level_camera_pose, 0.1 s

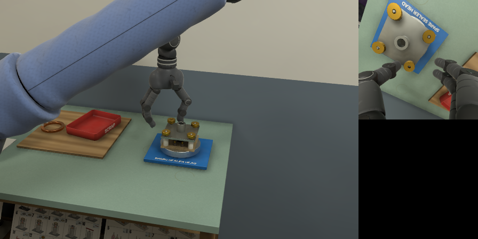R -27 512 1087, 0 100 0, -95 0 -33, 77, tips 0 -52 176, 15 47 178, -15 47 178. Base. Camera 620, 2 43 90, 100 -4 0
R493628522500600500405500467077t500500500i500500500m500500500 B500500500

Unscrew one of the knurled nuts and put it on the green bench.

R493628522500600500406500467074t500503500
